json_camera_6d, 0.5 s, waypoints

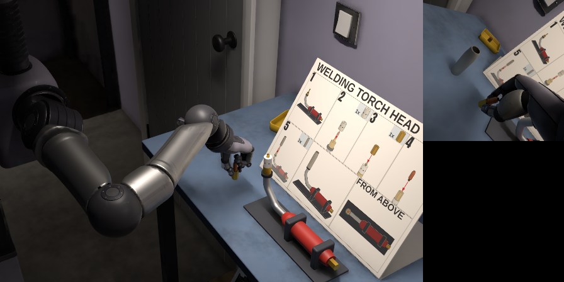R 56 66 1334, 1 81 58, 84 -32 43, 3, tips 13 28 104, 13 49 105, 6 37 56, -8 34 50. Base. Camera 894, -1 -81 -58
{"arm": {"position": [0.056, 0.066, 1.334], "rotation": [-0.536, -0.489, 0.688, 0.844, -0.317, 0.433], "gripper": 0.003, "thumb": [0.013, 0.028, 0.104], "index": [0.013, 0.049, 0.105], "middle": [0.006, 0.037, 0.056], "ring": [-0.008, 0.034, 0.050]}, "base": [0.000, 0.000, 0.000]}

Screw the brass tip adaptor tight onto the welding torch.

{"arm": {"position": [0.023, -0.050, 1.281], "rotation": [-0.726, -0.398, 0.561, 0.688, -0.428, 0.586], "gripper": 0.000, "thumb": [0.014, 0.041, 0.100], "index": [0.015, 0.036, 0.100], "middle": [0.006, 0.038, 0.053], "ring": [-0.008, 0.035, 0.048]}, "base": [0.000, 0.000, 0.000]}
